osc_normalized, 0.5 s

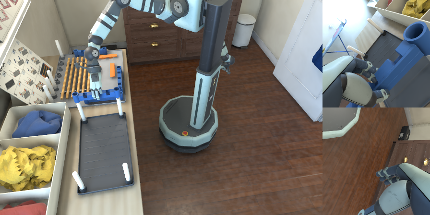R -97 -347 558, -15 -52 -84, 96 12 -25, 81, tips 13 -10 103, 18 89 104, 3 90 105, -11 90 102. L 155 750 1016, 1 0 -100, 72 -69 1, 18, tips 12 -24 104, 20 -55 105, 5 -55 105, -8 -36 47. Base. Camera -598 1261 1854, 39 -55 -74, -82 -57 0

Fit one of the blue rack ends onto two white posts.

[0.000, 0.000, 0.000, 0.000, 0.000, 0.000, -1.00, 0.000, 0.000, 0.000, 0.000, 0.000, 0.000, 0.000, 0.000, 0.000, 0.000, 0.000, 0.000, 0.021, -0.005, -0.108, -0.022, 0.006, 0.014, 0.92, 0.000, 0.000, 0.000, 0.000, 0.000, 0.000, 0.000, 0.000, 0.000, 0.000, 0.000, 0.000, 0.000, 0.000, 0.000]
